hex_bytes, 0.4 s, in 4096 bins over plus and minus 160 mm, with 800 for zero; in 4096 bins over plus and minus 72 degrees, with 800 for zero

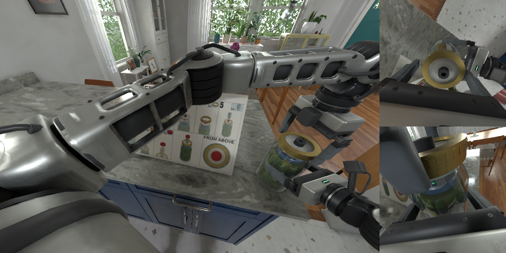R 307 360 238, -24 34 91, 97 0 25, 103. L 308 266 244, 0 100 0, 14 0 -99, 110. Base. Head 31 40. Camera 460, 0 64 76, 100 0 0

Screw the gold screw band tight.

8008008008008008002767E38027E480180269A000800800800800800
